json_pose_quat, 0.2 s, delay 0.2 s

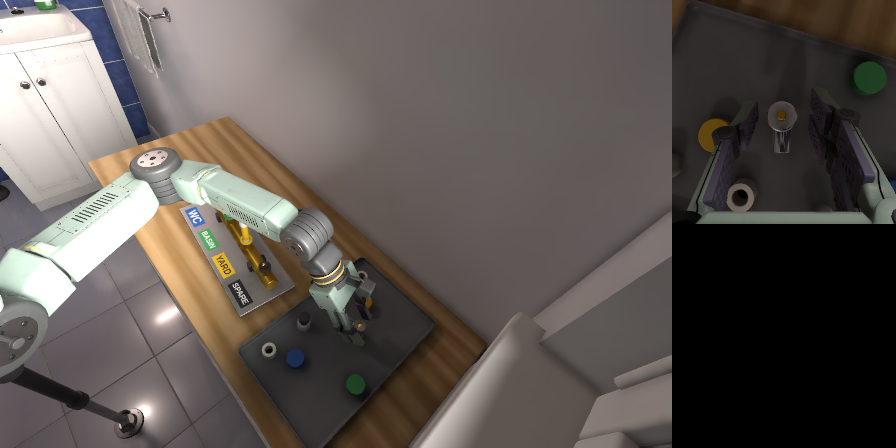R 721 -268 54, 21 -49 -84, -92 -38 -1, 48. Base. Camera 461 -422 688, 46 47 -75, 78 -62 10
{"arm": {"position": [0.721, -0.268, 0.054], "rotation": [0.151, 0.797, -0.535, 0.235], "gripper": 0.048}, "base": [0.000, 0.000, 0.000]}

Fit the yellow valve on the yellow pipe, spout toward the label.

{"arm": {"position": [0.723, -0.268, 0.048], "rotation": [0.154, 0.797, -0.536, 0.231], "gripper": 0.007}}
